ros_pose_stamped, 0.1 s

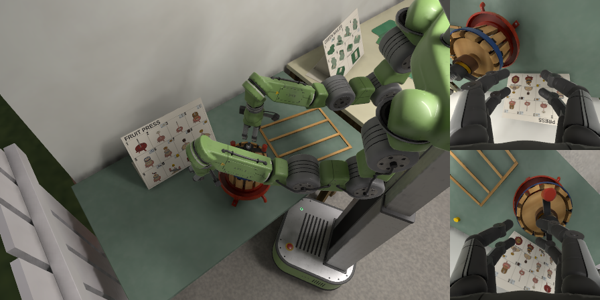R 471 50 282, 1 -6 -100, -12 99 -6, 37, tips 18 -27 146, 18 26 146, -18 26 147, -18 -26 147. L 559 267 270, 12 -31 -94, 63 76 -16, 51, tips 18 33 146, 18 -33 146, -18 -34 146, -18 33 146. Base. Camera 279 755 1220, 22 -51 -83, -92 -40 0
right_pose: {position: {x: 0.4710, y: 0.0504, z: 0.2825}, orientation: {x: -0.061, y: 0.998, z: -0.031, w: 0.002}}
right_gripper: {position: 0.0370}
right_thumb: {thumb_x: 0.0185, thumb_y: -0.0266, thumb_z: 0.1464}
right_index: {index_x: 0.0184, index_y: 0.0264, index_z: 0.1462}
right_middle: {middle_x: -0.0184, middle_y: 0.0263, middle_z: 0.1468}
right_ring: {ring_x: -0.0184, ring_y: -0.0262, ring_z: 0.1467}
left_pose: {position: {x: 0.5588, y: 0.2671, z: 0.2703}, orientation: {x: 0.323, y: 0.931, z: -0.126, w: 0.110}}
left_gripper: {position: 0.0505}
left_thumb: {thumb_x: 0.0182, thumb_y: 0.0332, thumb_z: 0.1464}
left_index: {index_x: 0.0184, index_y: -0.0333, index_z: 0.1461}
left_middle: {middle_x: -0.0184, middle_y: -0.0339, middle_z: 0.1464}
left_ring: {ring_x: -0.0184, ring_y: 0.0335, ring_z: 0.1464}
base: {forward: 0.0000, left: 0.0000, turn_left: 0.000}

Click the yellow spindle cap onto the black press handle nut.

right_pose: {position: {x: 0.4833, y: -0.0101, z: 0.2683}, orientation: {x: -0.230, y: 0.971, z: -0.058, w: -0.006}}
right_gripper: {position: 0.0366}
right_thumb: {thumb_x: 0.0185, thumb_y: -0.0264, thumb_z: 0.1464}
right_index: {index_x: 0.0184, index_y: 0.0261, index_z: 0.1462}
right_middle: {middle_x: -0.0184, middle_y: 0.0268, middle_z: 0.1463}
right_ring: {ring_x: -0.0184, ring_y: -0.0259, ring_z: 0.1467}
left_pose: {position: {x: 0.5590, y: 0.2663, z: 0.2705}, orientation: {x: 0.324, y: 0.932, z: -0.125, w: 0.110}}
left_gripper: {position: 0.0511}
left_index: {index_x: 0.0184, index_y: -0.0336, index_z: 0.1461}
left_middle: {middle_x: -0.0184, middle_y: -0.0345, middle_z: 0.1465}
left_ring: {ring_x: -0.0184, ring_y: 0.0345, ring_z: 0.1464}
base: {forward: 0.0000, left: -0.0001, turn_left: 0.000}
